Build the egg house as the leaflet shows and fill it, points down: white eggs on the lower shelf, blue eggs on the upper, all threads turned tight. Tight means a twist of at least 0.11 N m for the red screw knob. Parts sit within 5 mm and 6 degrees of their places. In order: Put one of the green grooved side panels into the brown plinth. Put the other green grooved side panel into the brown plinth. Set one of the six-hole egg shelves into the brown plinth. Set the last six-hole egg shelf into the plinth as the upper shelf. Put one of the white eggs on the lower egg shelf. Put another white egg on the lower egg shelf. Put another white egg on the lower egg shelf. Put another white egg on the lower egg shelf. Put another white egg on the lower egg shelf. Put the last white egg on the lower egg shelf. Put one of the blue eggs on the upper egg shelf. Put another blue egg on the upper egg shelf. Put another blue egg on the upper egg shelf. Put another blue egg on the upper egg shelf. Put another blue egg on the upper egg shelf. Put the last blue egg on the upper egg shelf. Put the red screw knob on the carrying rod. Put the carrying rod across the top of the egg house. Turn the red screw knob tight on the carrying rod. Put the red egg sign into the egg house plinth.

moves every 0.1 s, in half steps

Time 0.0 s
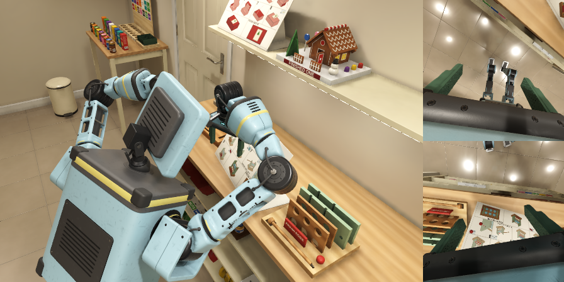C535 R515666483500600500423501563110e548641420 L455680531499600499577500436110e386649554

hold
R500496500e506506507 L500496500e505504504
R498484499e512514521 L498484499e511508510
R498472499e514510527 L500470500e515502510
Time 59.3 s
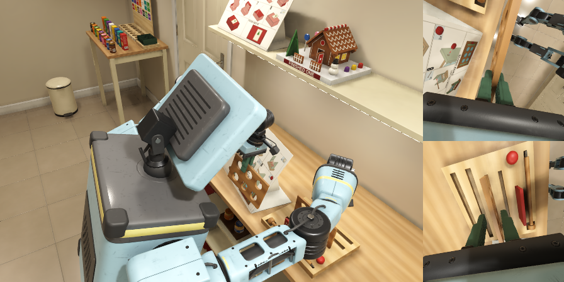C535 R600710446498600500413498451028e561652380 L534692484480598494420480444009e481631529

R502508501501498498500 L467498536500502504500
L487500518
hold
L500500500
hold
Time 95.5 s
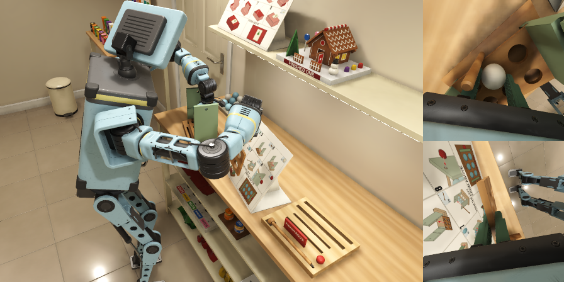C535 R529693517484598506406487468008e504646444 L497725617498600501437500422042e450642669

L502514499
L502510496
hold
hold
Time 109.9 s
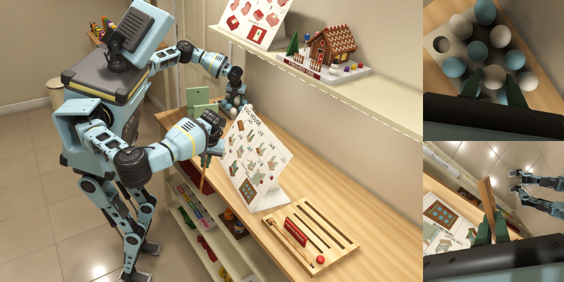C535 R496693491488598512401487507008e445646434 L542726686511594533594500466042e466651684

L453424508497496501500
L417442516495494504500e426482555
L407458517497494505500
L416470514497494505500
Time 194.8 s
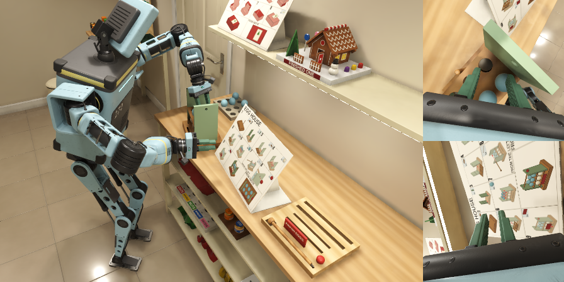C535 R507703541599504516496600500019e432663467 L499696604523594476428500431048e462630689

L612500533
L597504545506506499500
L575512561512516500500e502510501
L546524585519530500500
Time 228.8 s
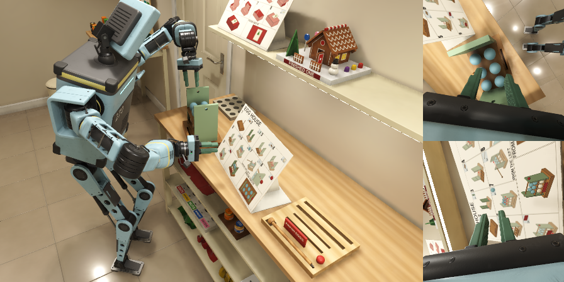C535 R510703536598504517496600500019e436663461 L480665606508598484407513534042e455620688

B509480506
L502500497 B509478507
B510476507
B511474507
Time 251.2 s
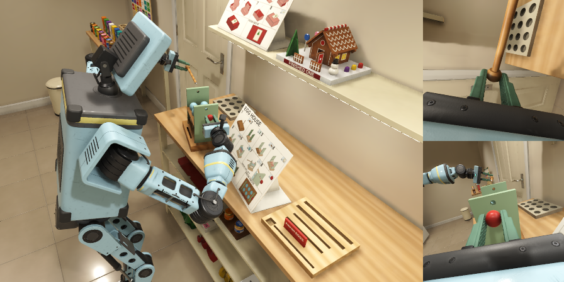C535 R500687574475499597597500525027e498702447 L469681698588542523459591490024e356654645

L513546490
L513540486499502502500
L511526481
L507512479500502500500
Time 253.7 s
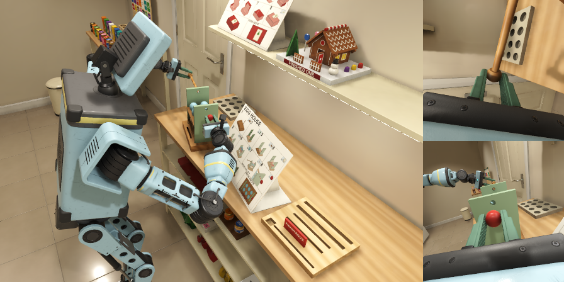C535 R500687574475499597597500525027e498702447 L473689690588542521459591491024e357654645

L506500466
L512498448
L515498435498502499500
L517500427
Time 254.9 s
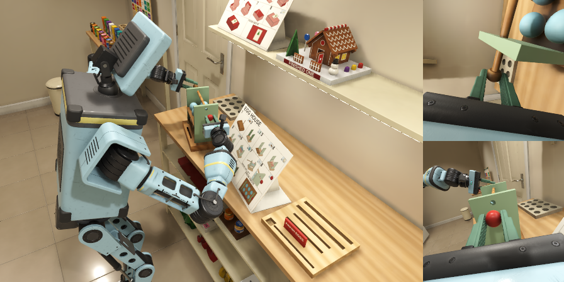C535 R500687574475499597597500525027e498702447 L483688652588542521459591491024e358654646

hold
L500500500500500500500
hold
hold
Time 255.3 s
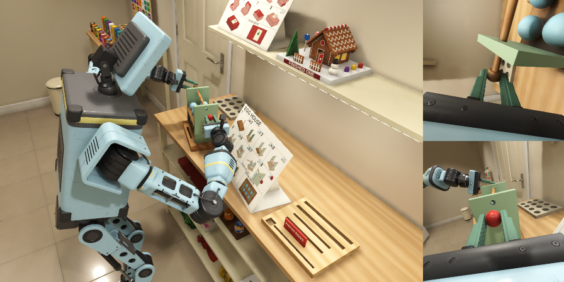C535 R500687574475499597597500525027e498702447 L483689652588543520458590491024e358654646

L500498489
L502498481
L503500477
L502500479
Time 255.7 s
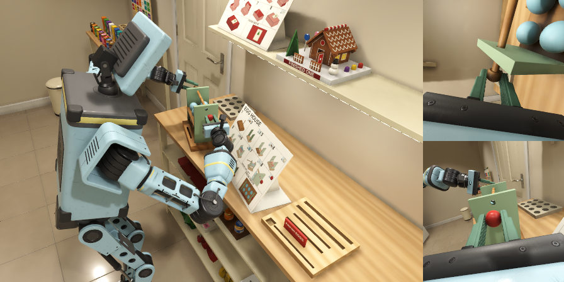C535 R500687574475499597597500525027e498702447 L483688649588543521458591491024e359654646

L502500486
hold
hold
hold
hold
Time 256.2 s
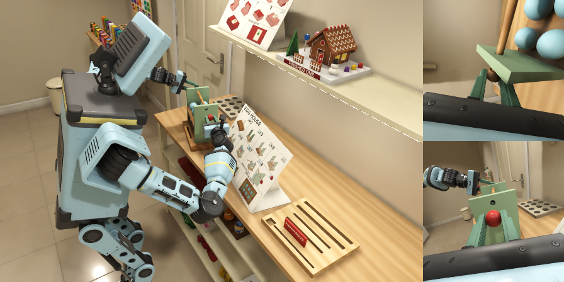C535 R500687574475499597597500525027e498702447 L484688647588543520458591491024e360654646

L498498499497500501500
L497498497
L498498495
L500500496
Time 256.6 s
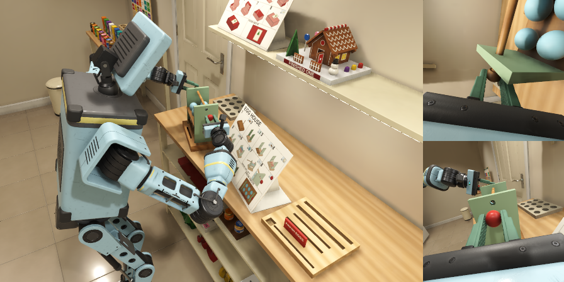C535 R500687574475499597597500525027e498702447 L484688647588543520458590490024e360654646

L501500494498502499500
L501500494
L501500494500500500500
hold
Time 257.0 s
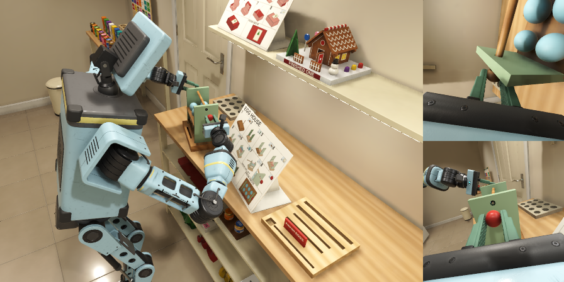C535 R500687574475499597597500525027e498702447 L484688645588543520458590490024e360654646

L500500496
L500500496
hold
L499500497
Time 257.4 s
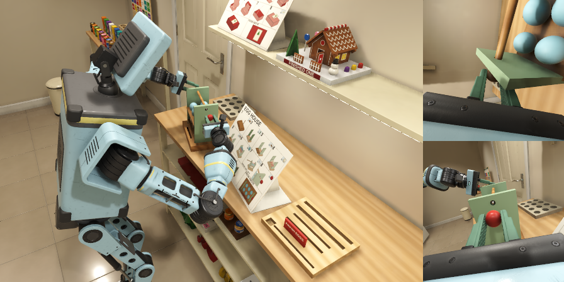C535 R500687574475499597597500525027e498702447 L484688645588543520458590490024e361654646

L500500496502502501500
L500500496500502500500
L500500496
L499500497498500499500
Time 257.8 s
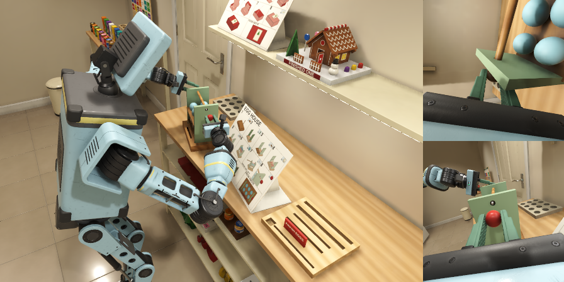C535 R500687574475499597597500525027e498702447 L484688644588543520458590490024e361654646

L499500497
L499498497500500500500
hold
hold
hold
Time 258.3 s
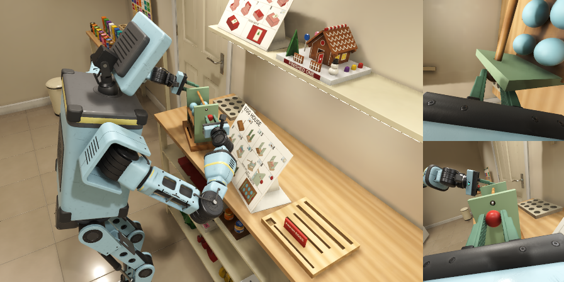C535 R500687574475499597597500525027e498702447 L484688644588543520458590490024e361654646

R499498502502500486500 L500500496
R498498504508500466500 L501500494
R498498506515500441500 L500500496
R497500507518500423500
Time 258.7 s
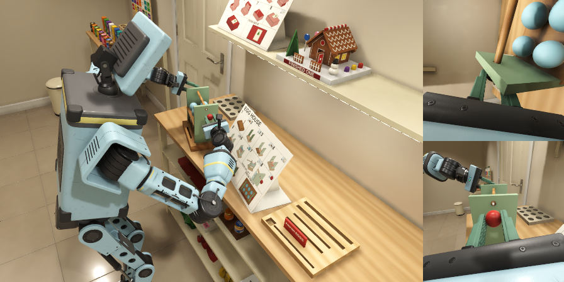C535 R500687575475499597593474524027e497704448 L485688643588543520458590490024e361654646

R496498509520502413500
R496498509519502410500e490512513
R497498507520500408500e493508512
R497498507520500408500e492510514
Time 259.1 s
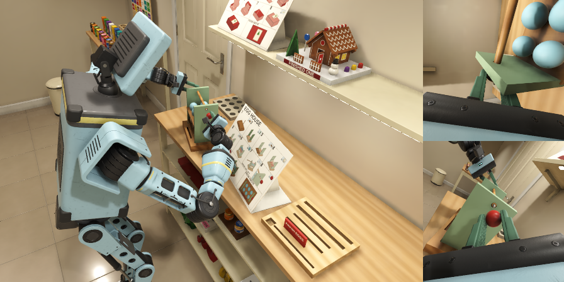C535 R499687577475500597555418514027e494707451 L485688643588543520458590490024e361654646

R496500509522500409500e489514515
R496498509522500409500e489512515
R496498509520500408500e492508514
R495498511520500408500e491508516
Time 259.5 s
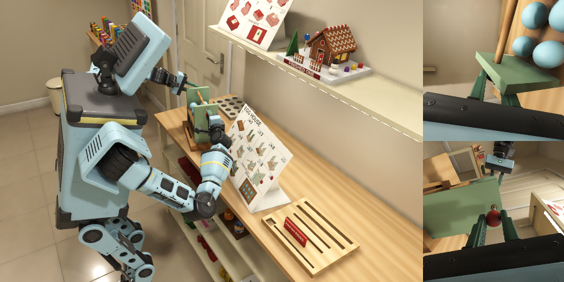C535 R499686579475500597490401497027e492710454 L485688643588543520458590490024e361654646

R497500512522500409500e491508516
R497502512522500409500
R497500512520500408500
R497500512519502410500
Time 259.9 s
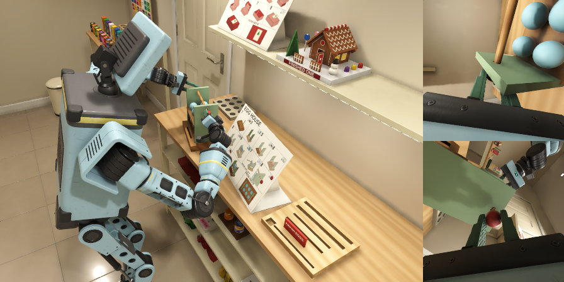C535 R498687581475499597436425483027e490712458 L485688643588543520458590490024e361654646

R498500510520500413500
R498500510520500419500
R499500508514500438500
R498500506509500460500
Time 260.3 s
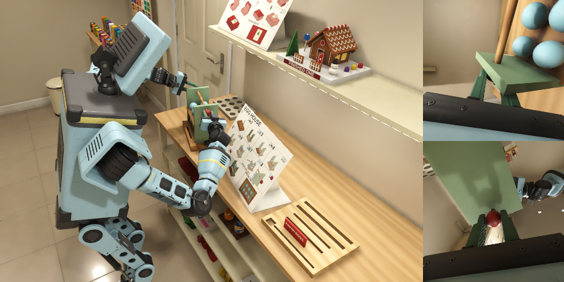C535 R498687584475499597405480476027e488713461 L485688643588543520458590490024e361654646

R499498502504500480500
R500500500
hold
hold
R499500506
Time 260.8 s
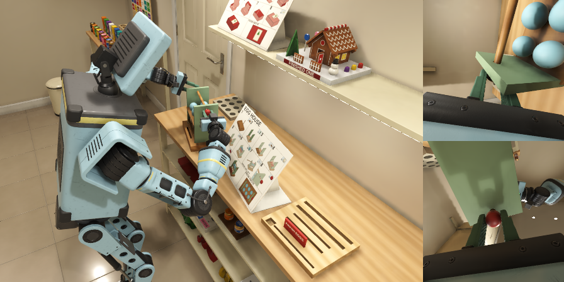C535 R497686584475500597403494475027e488713461 L485688643588543520458590490024e361654646

R499500513e505494509
R496500514
R498498510
R498498510
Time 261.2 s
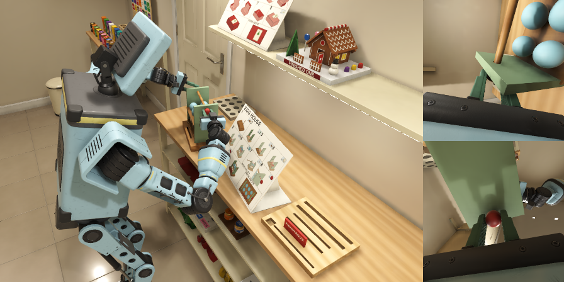C535 R497686587475500597403493475027e489712463 L484688643588543520458590490024e361654646

R498500510
hold
hold
hold
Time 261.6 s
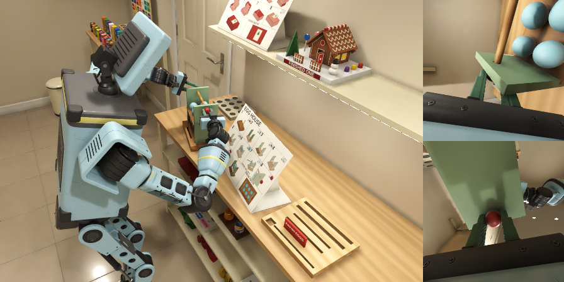C535 R497686588475500597403493475027e489712464 L484688643588543520458590490024e361654646

R498500504490500544500
R497500507482500588500
R497500507477500603500
R498500506477500603500e507492499
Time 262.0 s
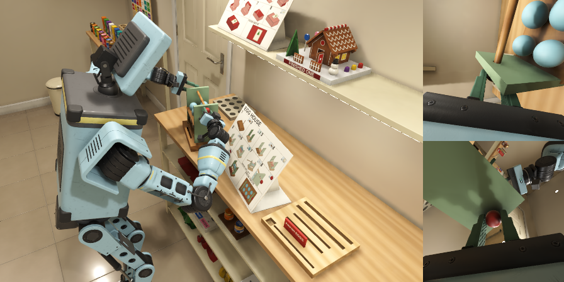C535 R497686588475499597426436481027e489712465 L484688644588543520458590490024e361654646

R498500504477500603500
R498498504476500605500
R498500504476500605500
R498500504476500605500
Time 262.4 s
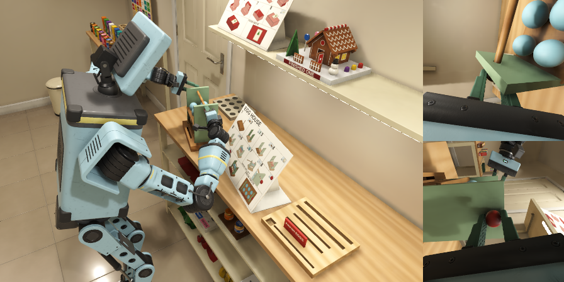C535 R497686588475499597494400498027e490710464 L484688644588543520458590490024e361654646

R498500504476500605500
R498500504476500605500e512488497
R498500504477500603500
R498500504477500603500
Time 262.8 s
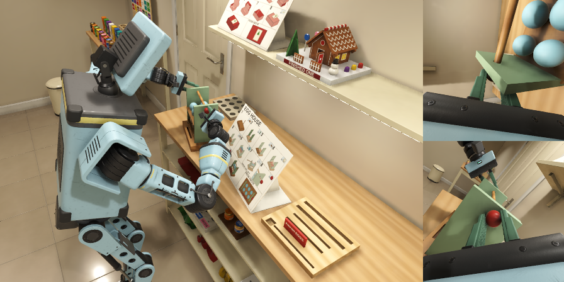C535 R497686588475499597566426516027e492708463 L484688644588543520458590490024e361654646

R498500504476500605500
R498500504476500605500
R498500504476500605500e515482496
R498500504476500605500
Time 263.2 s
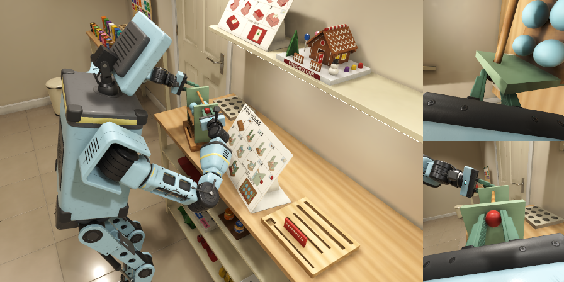C535 R497686589475500597597498525027e495706462 L484688644588543520458590490024e361654646

R498500504476500605500
R498500504478500597500
R498500504486500562500
hold
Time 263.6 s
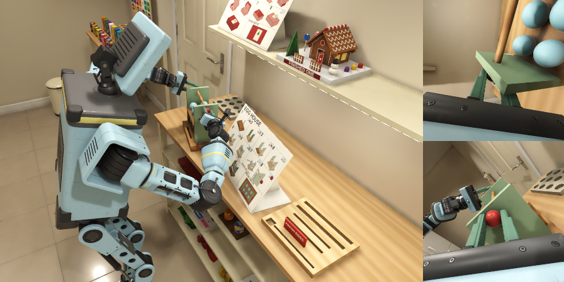C535 R497686589475499597582553521027e497703461 L484688644588543520458590490024e361654646

hold
hold
R497500503501500492510
R497500503505500478500
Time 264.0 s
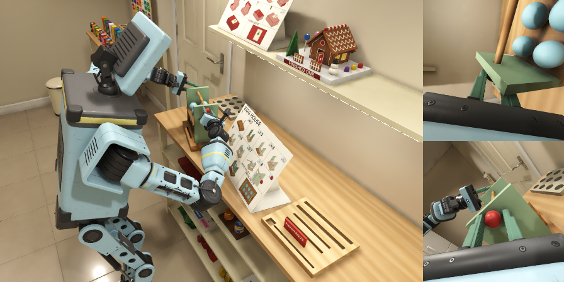C535 R496686589475499597584550522037e497703461 L484688643588543520458590490024e361654646

R499498502514500443500
R500500500520500408500e491512505
R500500500525500393500
R501498498526500389500
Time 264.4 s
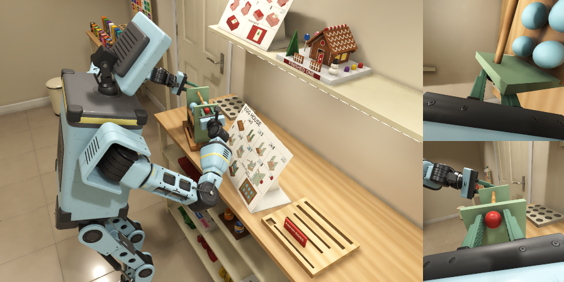C535 R496686589475499597595482524037e495706462 L485688643588543520458590490024e361654646

R501500498526500389500
R500500500526502389500e492508503
R500500500526502389500
R498500499524500388500
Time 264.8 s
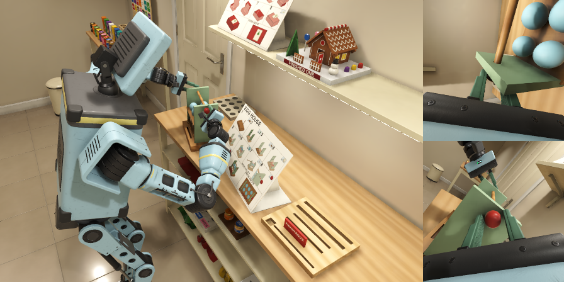C535 R497686589476499597548413511037e492708463 L484688643588543520458590490024e361654646

R498502499524500390500
R500500500524500388500
R500500500524500388500
R500500500526500389500
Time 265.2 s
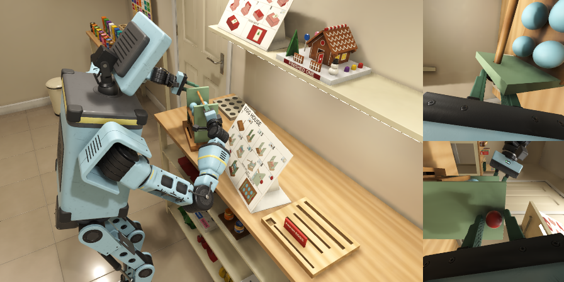C535 R496686589476500597467406491037e490710464 L484688643588543520458590490024e361654646

R500500500526500389500e497502501
R500500500524500390500
R501500498524500388500
R498500499526500389500
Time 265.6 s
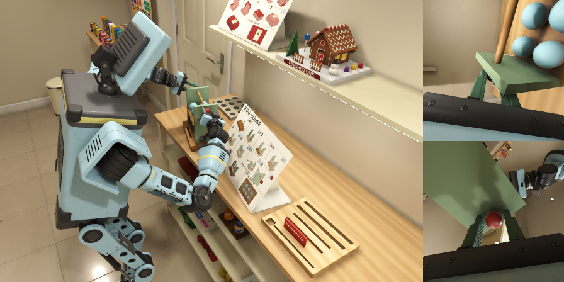C535 R496686589475499597409464477037e489711465 L484688643588543520458590490024e361654646

R500500500526500389500
R500500500524500388500
R501500498524500388500e501498498
R501498498526500389500
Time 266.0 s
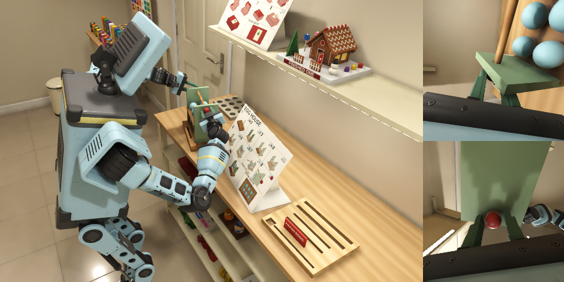C535 R496686588475500597415548479037e488712465 L484688643588543520458590490024e361654646

R500500500526500389500
R500502500524500390500
R500500500524500388500e503500499
R498498499526500389500
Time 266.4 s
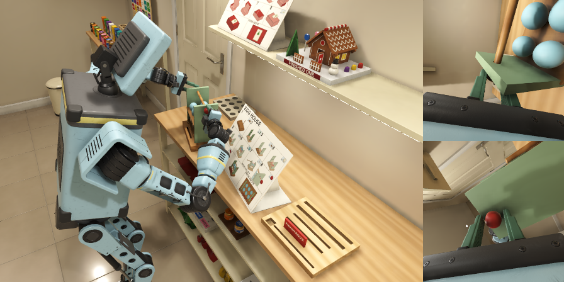C535 R496687588475500597480598495037e487712466 L484688643588543520458590490024e361654646

R498500499526500389500
R500498500526500396500
R500500500516500428500
R500502500508500466480
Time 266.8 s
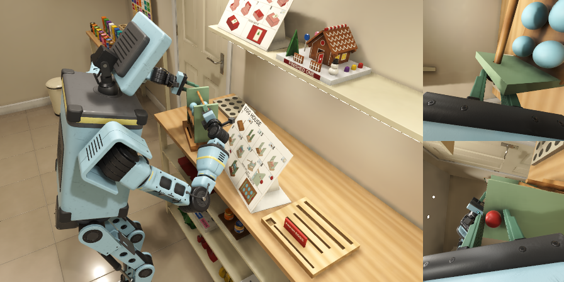C535 R496686588475500597542590511037e487713466 L484688643588543520458590490024e361654646

R500500500502500494500
R500500500497500518500
R500500500486500557500e506494496
R500500500477500593500
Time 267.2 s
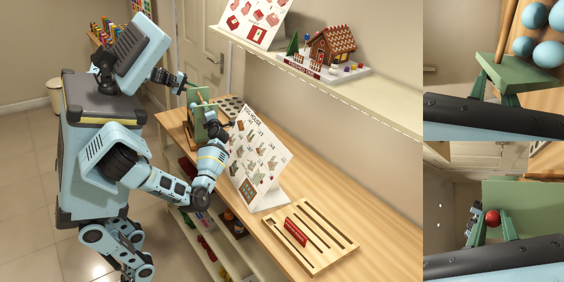C535 R496686588475499597516599504027e487713466 L484688643588543520458590490024e361654646

R500500500475500609500
R500502500475500613500
R500500500473500613500
R500500500473500613500e509494495
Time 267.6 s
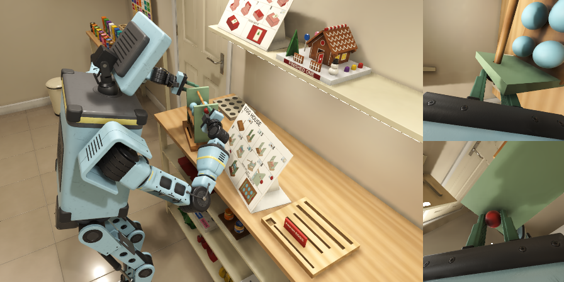C535 R496686588475499597437576484026e487713466 L484688643588543520458590490024e361654646

R500500500473500613500
R500500500473500613500
R500500500474500611500
R500500500476500612500
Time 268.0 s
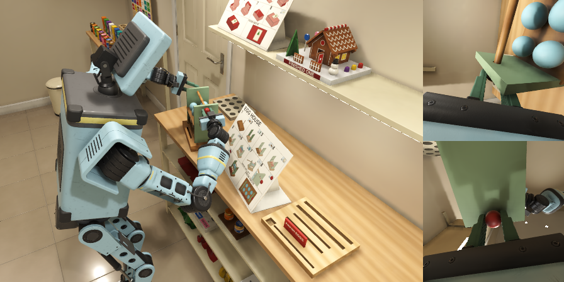C535 R496686588475499597403499475026e488712465 L484688643588543520458590490024e361654646

R500500500475500613500e506494496
R500500500473500613500
R500500500474500611500
R500500500475500613500
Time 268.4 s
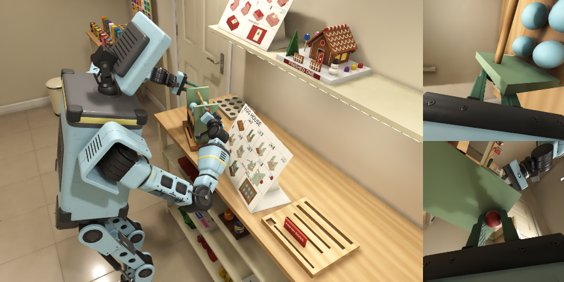C535 R496686589475499597439422484026e489711465 L484688643588543520458590490024e361654646

R500500500475500613500
R500500500473500613500e509492493
R500500500474500611500
R500500500474500611500
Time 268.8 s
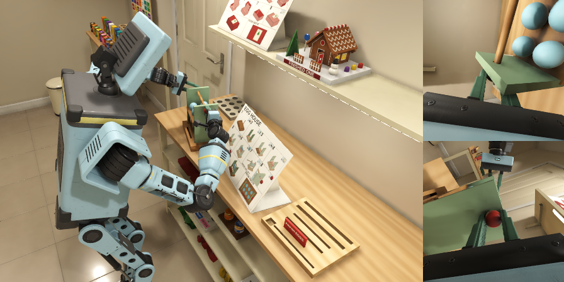C535 R496686589475499597519402504026e490710464 L484688643588543519458590490024e361654646

R500500500475500613500e511490494
R500500500475500613500
R500500500473500613500
R500498500474500611500
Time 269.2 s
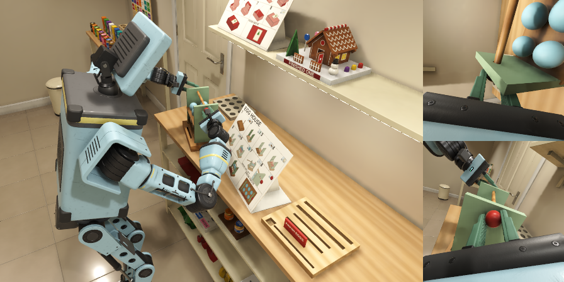C535 R496686589475499597580443520027e493708463 L484688643588543520458590490024e361654646

R500500500474500611500
R500500500475500613500e515482491
R500500500475500613500
R500500500474500604500
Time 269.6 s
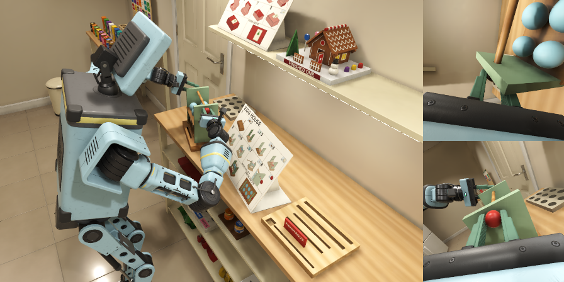C535 R496686589475499597593527524026e496704461 L484688643588543520458590490024e361654646

R500500500485500565500
hold
hold
hold
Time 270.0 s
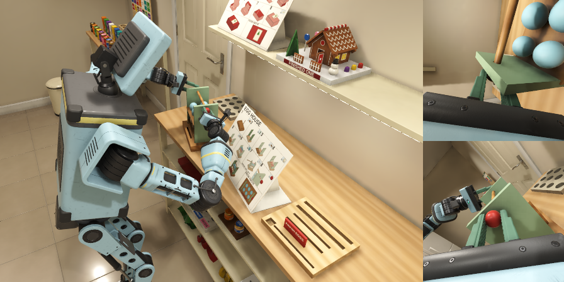C535 R496686589475499597582554521026e497703461 L484688643588543520458590490024e361654646

R500500500501500492510
R500500500505500478500
R500500500514500443500
R500500500520500408500
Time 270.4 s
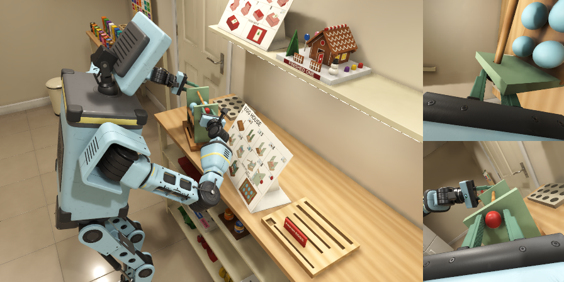C535 R496687589475500597594524524036e496704461 L484688643588543520458590490024e361654646

R500500500525500393500
R500498500526500389500e489514506
R500502500526500389500
R498500499526500389500
